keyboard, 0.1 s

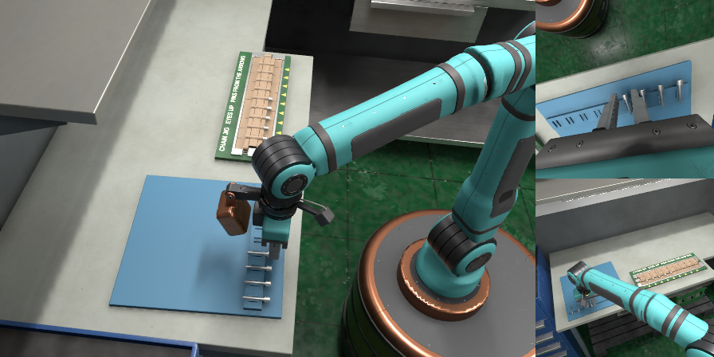R 56 847 607, 1 100 0, -12 0 -99, 23. Camera 896, 4 73 68, 100 -5 0

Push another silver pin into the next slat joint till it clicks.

> a2 f5 w1 q1
